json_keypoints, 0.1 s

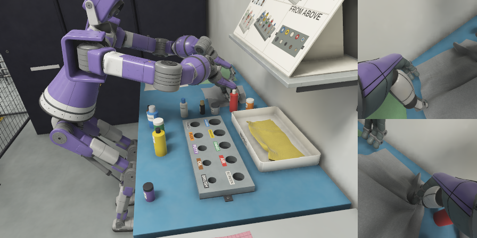R 626 -102 15, 0 0 -100, 100 1 0, 0, tips 9 62 118, 22 56 124, 4 75 124, -13 65 122. L 657 73 42, 0 0 -100, -100 1 0, 60, tips 14 -9 125, 21 -85 125, 4 -85 126, -12 -85 122. Base. Camera 326 -1164 597, 5 85 -52, 99 -11 -8
{"right": {"points": [626.3, -102.2, 135.0, 616.3, -102.5, 15.0, 636.3, -102.2, 15.0], "thumb": [9.4, 62.0, 118.3], "index": [21.9, 55.5, 124.0], "middle": [3.9, 74.9, 124.2], "ring": [-12.7, 65.1, 121.8]}, "left": {"points": [657.2, 72.7, 161.9, 616.5, 73.2, 42.0, 696.9, 72.3, 41.7], "thumb": [14.5, -9.4, 124.5], "index": [21.2, -84.9, 124.9], "middle": [3.7, -84.6, 125.5], "ring": [-12.2, -85.1, 121.5]}, "base": [0.0, 0.0, 0.000]}

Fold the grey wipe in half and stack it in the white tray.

{"right": {"points": [626.5, -102.2, 134.5, 616.4, -102.4, 14.5, 636.4, -102.2, 14.5], "thumb": [18.1, 74.6, 111.7], "index": [20.7, 45.5, 119.6], "middle": [3.9, 71.5, 124.0], "ring": [-12.7, 65.4, 121.8]}, "left": {"points": [657.2, 72.6, 161.6, 617.2, 73.2, 41.7, 696.5, 71.9, 41.5], "thumb": [14.7, -9.6, 124.5], "index": [21.2, -82.8, 125.4], "middle": [3.7, -83.0, 125.5], "ring": [-12.2, -83.7, 121.6]}}
